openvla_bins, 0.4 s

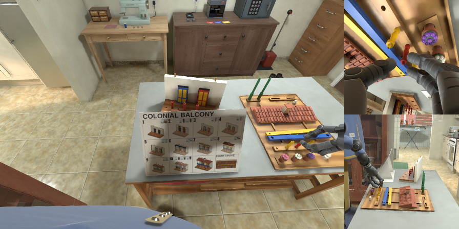R 624 119 696, -30 28 91, -53 75 -40, 19, tips 0 -21 176, 15 19 178, -15 21 178. Base. Camera 1482, -1 -65 -76

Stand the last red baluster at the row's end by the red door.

128 138 140 128 128 128 32 128 128 128 128 128 128 128 128 128 128 128 128
